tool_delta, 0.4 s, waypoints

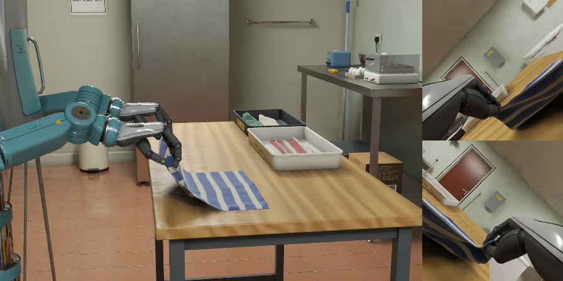R -89 327 1292, 57 82 8, 81 -58 11, 0, tips 18 43 123, 26 51 125, 4 50 123. L -125 327 1569, 58 81 7, -81 58 -10, 0, tips 13 -42 125, 21 -50 126, 5 -51 125. Base. Camera 437, 0 21 98, 100 1 0

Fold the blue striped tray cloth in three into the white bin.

R499554470500500500500t501521490i494485494m500496497 L499445471500501501500t506470486i498521491m500509495
